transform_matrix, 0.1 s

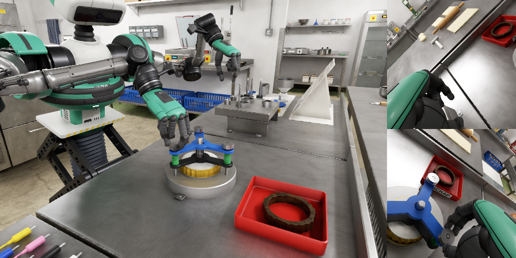R 540 -84 125, 0 0 -100, 100 -5 0, 19, tips 12 29 123, 24 64 124, 5 61 124, -10 42 56, -22 41 51. L 489 283 238, 7 -1 -100, -100 6 -7, 20, tips 15 -23 124, 15 -71 126, 6 -44 74, -10 -41 66, -22 -39 59. Base. Camera 905 -506 369, -55 76 -35, 81 58 0
right matrix: 0.046 0.999 -0.003 0.540 0.999 -0.046 0.001 -0.084 0.001 -0.004 -1.000 0.125; gripper: 0.019; thumb: 0.012 0.029 0.123; index: 0.024 0.064 0.124; middle: 0.005 0.061 0.124; ring: -0.010 0.042 0.056; little: -0.022 0.041 0.051
left matrix: -0.063 -0.996 0.069 0.489 -0.998 0.063 -0.005 0.283 0.001 -0.069 -0.998 0.238; gripper: 0.020; thumb: 0.015 -0.023 0.124; index: 0.015 -0.071 0.126; middle: 0.006 -0.044 0.074; ring: -0.010 -0.041 0.066; little: -0.022 -0.039 0.059
base: 0.000 0.000 0.000

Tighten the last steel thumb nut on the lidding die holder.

right matrix: 0.219 0.976 -0.003 0.542 0.976 -0.219 0.002 -0.084 0.001 -0.003 -1.000 0.125; gripper: 0.004; thumb: 0.021 0.059 0.111; index: 0.022 0.051 0.120; middle: 0.006 0.050 0.119; ring: -0.010 0.043 0.056; little: -0.021 0.041 0.051
left matrix: -0.063 -0.996 0.068 0.489 -0.998 0.063 -0.006 0.283 0.002 -0.069 -0.998 0.237; index: 0.015 -0.072 0.126; ring: -0.010 -0.040 0.066; little: -0.021 -0.039 0.059
base: 0.000 0.000 0.001
